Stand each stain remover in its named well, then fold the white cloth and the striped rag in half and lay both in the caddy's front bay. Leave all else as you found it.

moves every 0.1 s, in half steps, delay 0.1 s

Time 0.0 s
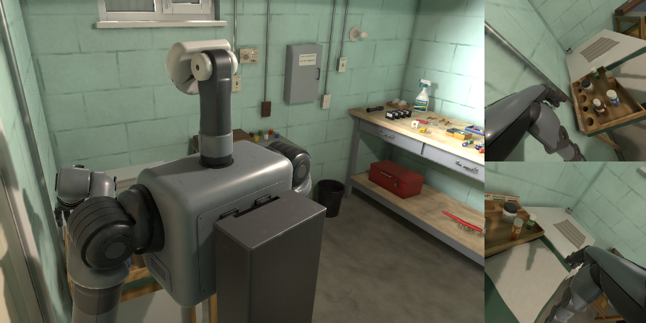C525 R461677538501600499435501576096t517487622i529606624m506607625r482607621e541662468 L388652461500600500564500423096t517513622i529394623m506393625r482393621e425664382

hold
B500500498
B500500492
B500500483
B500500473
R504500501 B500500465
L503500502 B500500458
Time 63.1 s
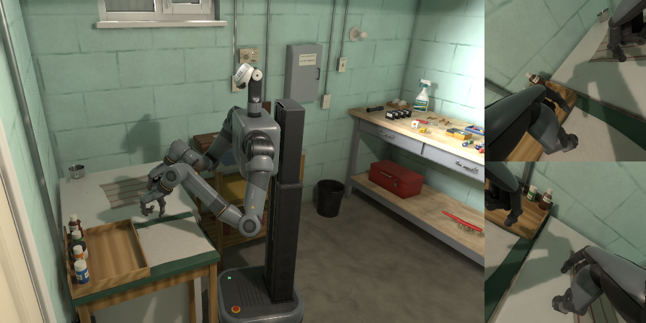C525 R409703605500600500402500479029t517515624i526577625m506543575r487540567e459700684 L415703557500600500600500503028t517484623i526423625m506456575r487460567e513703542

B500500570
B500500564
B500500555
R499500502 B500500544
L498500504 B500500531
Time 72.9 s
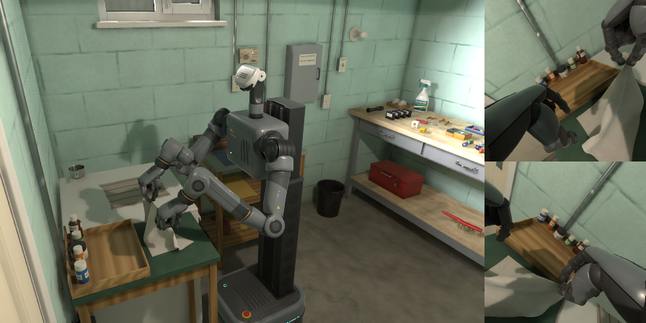C525 R412687563498600499414498449000t517538622i524554623m506545564r486543556e436689650 L436694525492599515593502538023t517480624i526426625m506456575r487460567e531702542

L513530513517496506500
L513532513516496505500
L511536513512498503500
L505540515510500503500
L501540514
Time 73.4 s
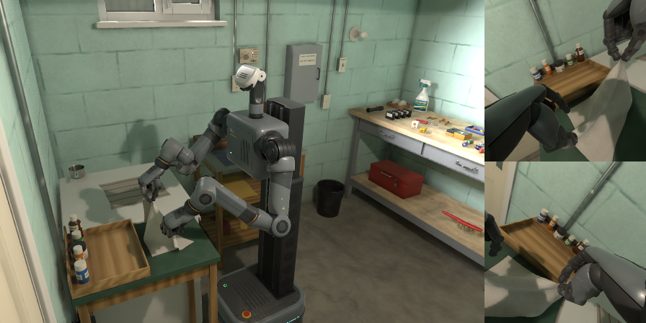C525 R412687563498600499414498449000t517538622i524554623m506545564r486543556e436689650 L440703529487595529591500541024t517481624i526426625m506456575r487460567e538706550

L496538514502500501500
L496536511
L496534511
L498522508
L499508502
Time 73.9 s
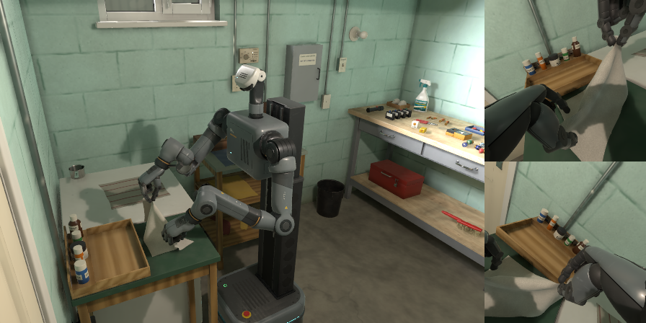C525 R412687563498600499414498449000t517538622i524554623m506545564r486543556e436689650 L439713533486594531591500541024t517481624i526426625m506456575r487460567e543708555

hold
L500500500
Lt500496500i500502500
L499502502t500493500i500506500
L499504502
Lt500495500i500506500
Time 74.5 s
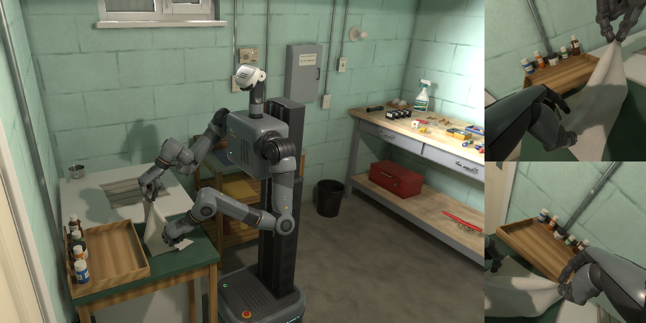C525 R412687563498600499414498449000t517538622i524554623m506545564r486543556e436689650 L439714533486594531591500541020t517478624i526428625m506456575r487460567e543708556

Lt500495500i500506500
Li500506500
Lt500496500i500506500
Lt500495500i500506500
Lt500495500i500506500
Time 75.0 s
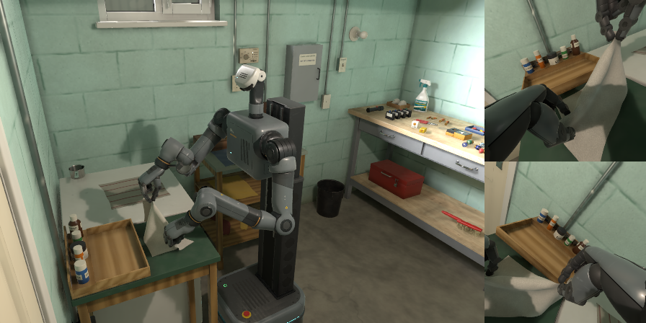C525 R412687563498600499414498449000t517538622i524554623m506545564r486543556e436689650 L439715533486594531591500541008t517471624i525438625m506456575r487460567e543708556

Lt500495500i500506500
Lt500495500i500506500
Lt500495500i500507500
Lt500495500i500507499
Lt500494500i500507498
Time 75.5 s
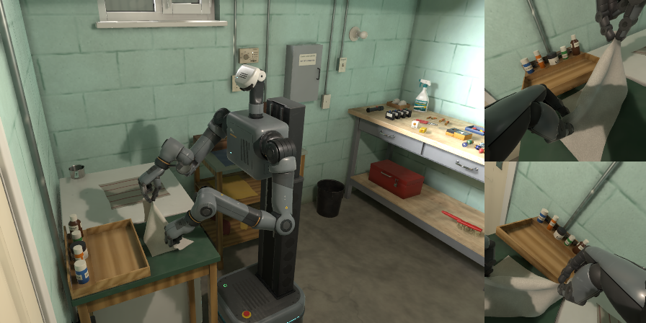C525 R412687563498600499414498449000t517538622i524554623m506545564r486543556e436689650 L438715533486594531591500541000t517464624i524446626m506456575r487460567e543708556

Lt500493499
Lt500494499i500503499
Lt501492497i499508497m500500499r500500499
Lt502488496i499512495m500500497r500500497
Lt502484495i499515494
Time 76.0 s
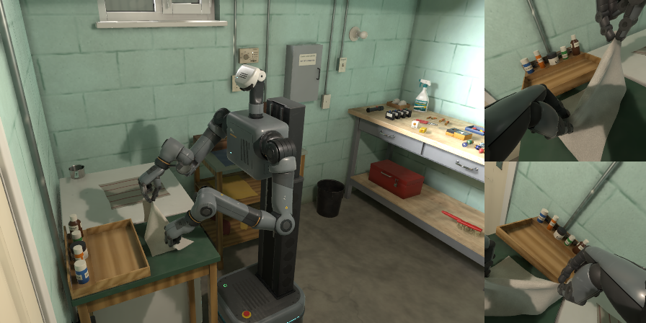C525 R412687563498600499414498449000t517538622i524554623m506545564r486543556e436689650 L438715533486594531591500541000t516463625i524448625m506456575r487460567e543708556

Lm500500497r500500497
Lm500500497r500500497
L498498499t503484495m500500497r500500497
L495482492494500499500i499512495m500500497r500500497
L492462486486500496500m500500497r500500497
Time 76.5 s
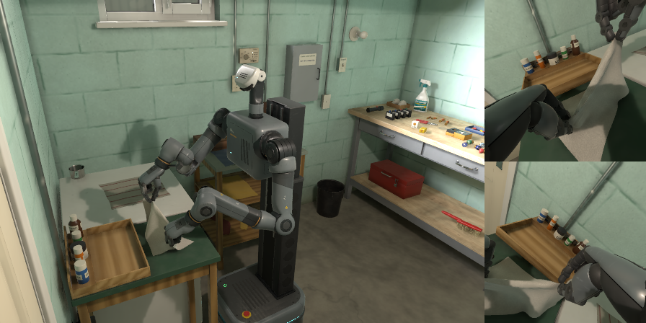C525 R412687563498600499414498449000t517538622i524554623m506545564r486543556e436689650 L438714533486594531591500541000t514463625i524451624m506456570r487460562e543708556

L490448482483502494500m500500497
L489442479483502494500m500500497r500499498
L488440477480502495500i499512495m500500497r500499498
L488440477480502495500
L490438478480502495500m500499498r500499499
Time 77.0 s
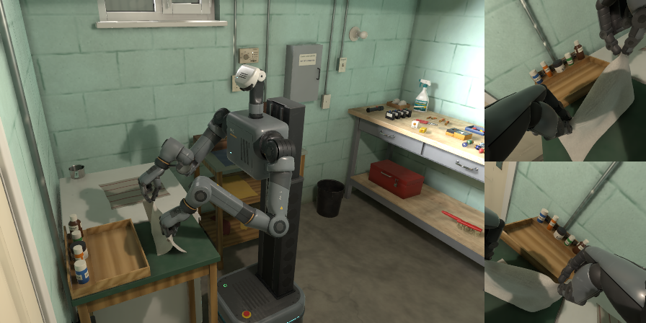C525 R412687563498600499414498449000t517538622i524554623m506545564r486543556e436689650 L436701527490598516592503540000t514463624i524451624m506456565r487459558e535704546

L489440479480502495500
L490448482483502494500r500499499
L490460485486502496500r500499499
L496476491
L499492497
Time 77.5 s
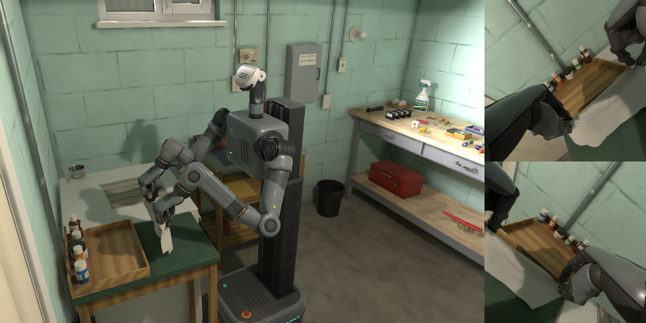C525 R412687563498600499414498449000t517538622i524554623m506545564r486543556e436689650 L433687521495600499593505537000t513462624i524451624m506455563r486458556e526698537

hold
hold
hold
hold
hold
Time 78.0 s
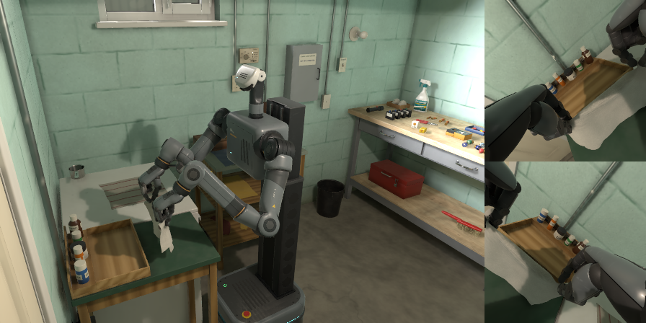C525 R412687563498600499414498449000t517538622i524554623m506545564r486543556e436689650 L433686521495600498593505537000t513462624i524451624m506455563r486457556e525697536

hold
hold
hold
hold
hold
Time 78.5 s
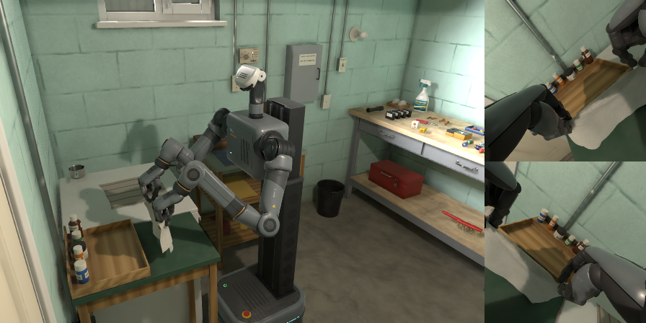C525 R412687563498600499414498449000t517538622i524554623m506545564r486543556e436689650 L433686521495600498593505537000t513462624i524451624m506455563r486457556e525697536

hold
hold
hold
hold
R484488492499498502500 L484486492499496502500
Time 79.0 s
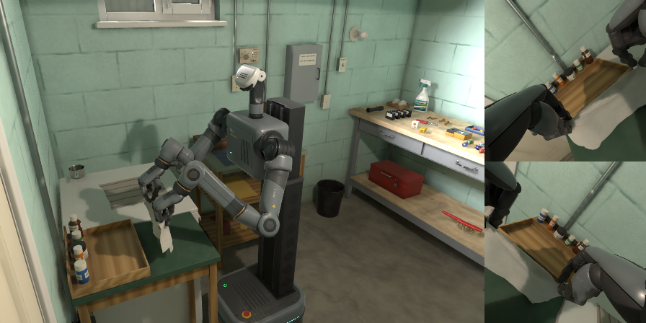C525 R412687563498600499414498449000t517538622i524554623m506545564r486543556e436689650 L433686521495600498593505537000t513462624i524451624m506455563r486457556e525697536

R466474482496496507500 L464474483497492505500
R448466473494494510500 L448468473496488507500
R439466470494494510500 L440464468495486509500
R434472467491494511500 L434470467494484510500
R434480467491494511500 L432480466494484510500
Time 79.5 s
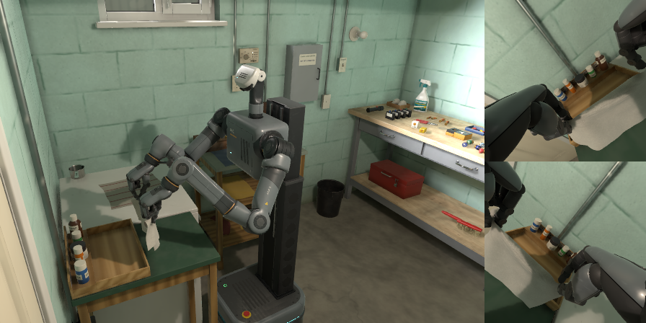C525 R399679556492600495417490445000t517538622i524554623m506545564r486543556e431684648 L420678515490599494588511545000t513462624i524452624m506455563r486457556e516692533

R434490467493494512500 L434492467494486510500
R434500467494494510500 L435500468494486510500
R435510468492496509500 L435510468494488510500
R439514470492496509500 L439514470494488510500
R447514475493496508500 L447514475495490509500
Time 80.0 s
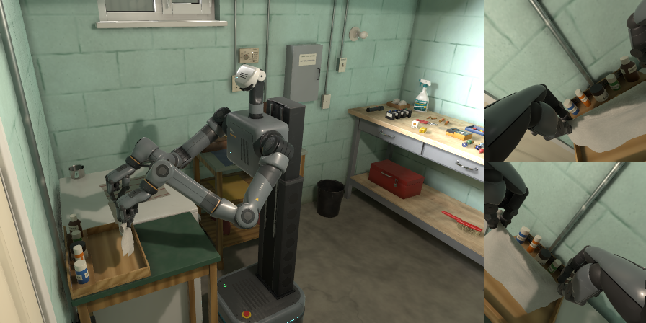C525 R381679547483598488421479442000t517538622i524554623m506545564r486543556e427678645 L402678505483598488581521555000t513462624i524452624m506455563r486457556e505686533

R459510480494496506500 L459510480496492507500
R478506489 L478506489497496505500
R495502497
R502498501499500502500 L502500501
hold
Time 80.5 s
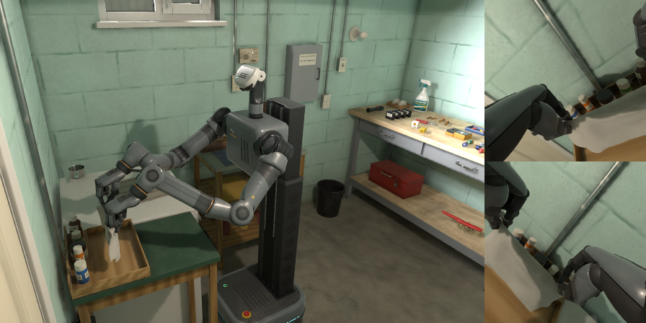C525 R373681543480597485423475441000t517539622i524554623m506545564r486543556e427676644 L394680502480597484577526558000t513463624i524452624m506455563r486457556e501684534

R500500500 L500500500
R490504494499502502500e495494501 L491502495499500502500
R478506489497504505500 L478506489497502505500
R467508485496506507500 L465508484496504507500
R460510481495506509500 L459510480496504507500
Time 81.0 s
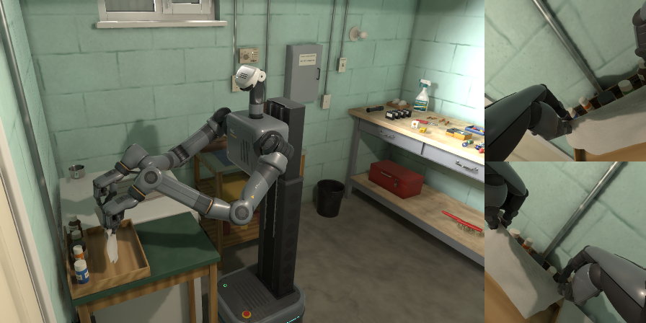C525 R370681542477596484423472443000t517539622i524554623m506545564r486543556e426675644 L391681500477596483577528557000t513463624i524452624m506455563r486457556e500683534

R458512477493506508500 L458510477495504509500
R458512477492506509500 L460510478495504509500
R463510480495506509500 L463508480495502509500
R469506486496506507500 L470508484494502506500
R482504491497504505500 L482504491495502504500
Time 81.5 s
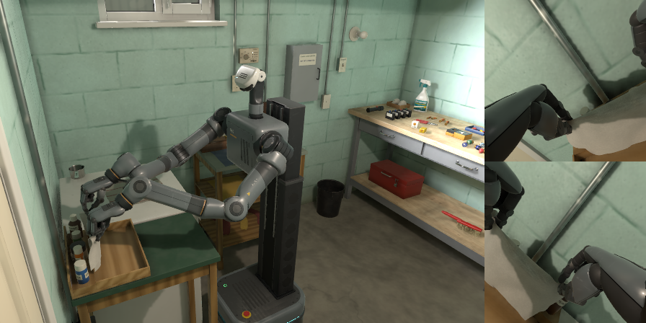C525 R359684536469593481422464449000t517539622i524554623m506545564r486543556e426672639 L380683494470593480577536553000t513463624i524452624m506455563r486457556e495680534

R493502496 L494500499
R500498500
hold
hold
hold
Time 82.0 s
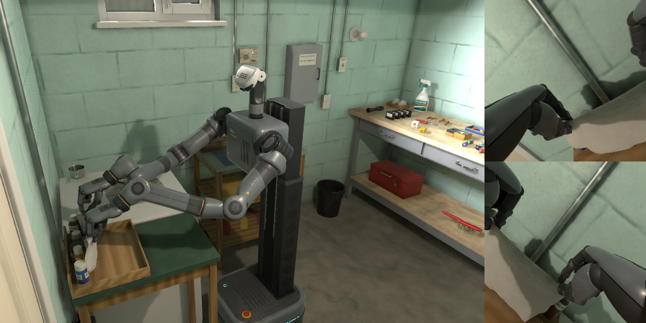C525 R357685535468592480422462451000t517539622i524554623m506545564r486543556e427671637 L378684494469593479577538552000t513463624i524452624m506455563r486457556e494679535

R512510507497502501500 L515512507501502503500
R528522515496502502500 L531524514499506506500
R541532520496502507500 L541534520495506509500
R547538523494502510500 L547538523492504509500
R551546528493500512500 L553546528491502511500
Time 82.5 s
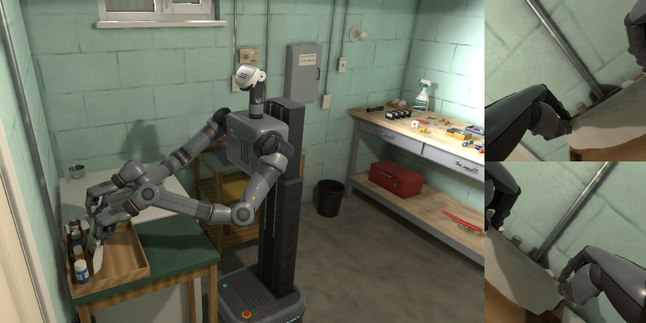C525 R364690538464591478423458453000t517539622i524554623m506545564r486543556e428677642 L385689497464591478576543549000t513463624i524452624m506455563r486457556e502686535

R555550529492500514500e525554555 L556550527492500514500
R553554528492500514500e527548552 L553554528493500512500
R549558523494500510500e530542544 L548558524494500510500
R541558520496500507500 L543558521495500509500
R536552517496500507500 L536552517496500507500
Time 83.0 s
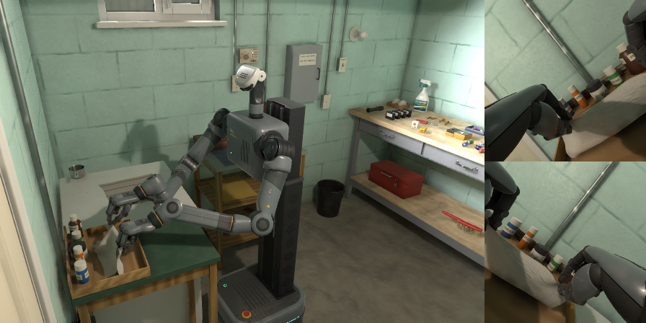C525 R377704545454584472428446456000t517539622i524554623m506545564r486543556e436691655 L399703504454584471571554545000t513463624i524452624m506455563r486457556e521700542

R528544515497500505500 L528544515497500505500
R523534512498500503500 L523536512498500503500
R512520507 L512520507
R503506502 L503506502
hold
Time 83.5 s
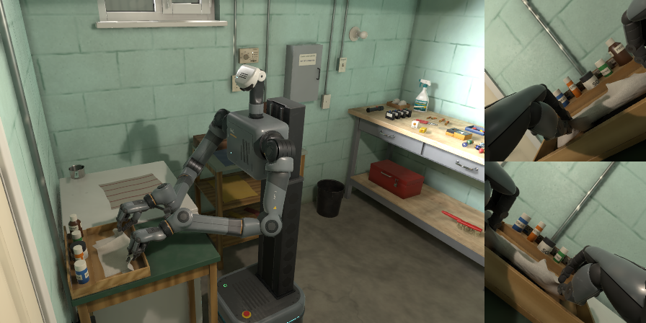C525 R383713548451582470430442458000t517539622i524554623m506545564r486543556e441697661 L405712507451582470569558544000t513463624i524452624m506455563r486457556e530706550

hold
R500500500
hold
R498498499t501504499i500497499m500500501r500500502 L498498499t504488496i499507497m500501502r500501502
Rt500497500i500503500m500500506r500499505 L497498498t504498498i501496500m500501507r500501505
R497496498t500492501i501508502m500499509r500498509 L497498498t503506499i501486501r500502509
R496496500t500491501i501509502m500501507r500498508 L497496498t504507499i502481502m500501508r500502508
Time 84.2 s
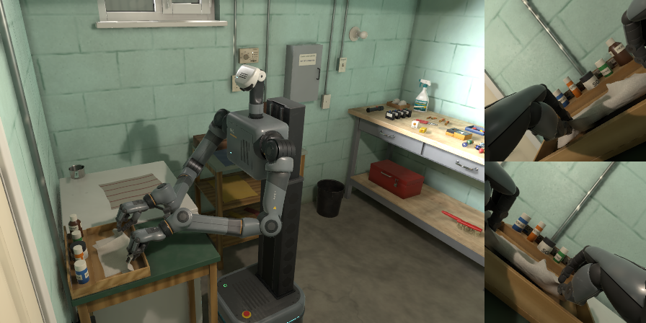C525 R383713548451582470430443458000t517539622i524554623m506545564r486543557e441697660 L405712507451582470569557544000t513463624i524452624m506456564r487458557e530705550

Rm500500506 Lt503508500i502482500m500500506r500501505
R500498500r500500502 L500498500t501504500i501494499r500500502
R508488502r500500501 L509490505t500501500i500501499r500500501e510496492
R518476509t500499500i500501500 L520476510
R527466514502500497500t500493500i501506500 L526464511502502497500i500502500
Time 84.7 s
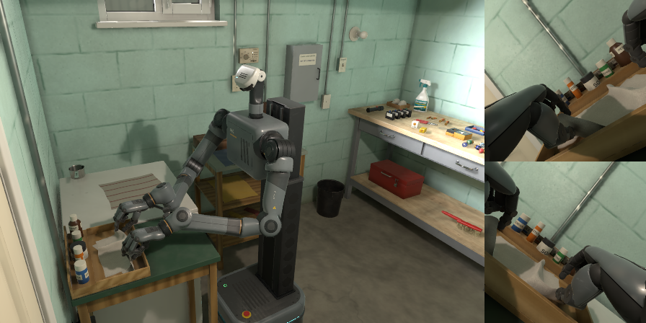C525 R383712548451582470430443458007t517530623i525563625m506544575r487540566e441697660 L404711507451582470569557544010t517471623i525434625m506456575r487460566e530705548

R528460515505500491500t500488500i501512500 L527460514505504491500
R523458512508500486500t500487500i501513500e490494494 L523458512508506486500
R519460507513500482500 L518458509510508480500
R516464505512500484500 L515462507509508482500
R513468506508500486500i500501500 L512468507509506485500
